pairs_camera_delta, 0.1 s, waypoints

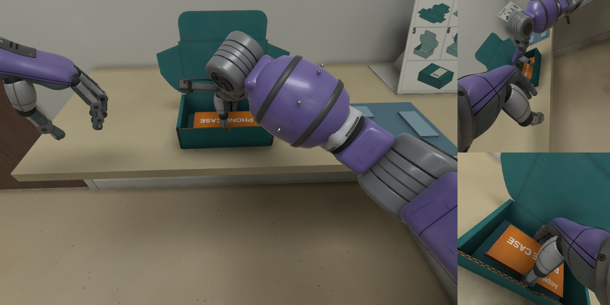R -10 -79 555, 0 68 73, -4 -73 68, 85, tips 14 -5 125, 21 94 125, 4 95 125, -13 95 122. L -242 -42 353, 0 68 73, -87 37 -34, 39, tips 15 -20 124, 21 -74 125, 4 -74 125, -13 -75 121. Base. Head 0 47. Camera 1143, 0 -68 -73

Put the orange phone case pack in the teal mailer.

R: position x=-1 y=+0 z=+1 grip=-2 thumb thumb_x=+0 thumb_y=+4 thumb_z=+0 index index_x=+0 index_y=+0 index_z=+0 middle middle_x=+0 middle_y=+2 middle_z=-1 ring ring_x=+0 ring_y=-1 ring_z=+0 | L: position x=+0 y=+0 z=+1 grip=+1 thumb thumb_x=+0 thumb_y=+0 thumb_z=+0 middle middle_x=+0 middle_y=+0 middle_z=+0 ring ring_x=+0 ring_y=+0 ring_z=+0 | base forward=+0 left=+1 turn_left=+0.0 | head pan=-0.3 tilt=-0.1
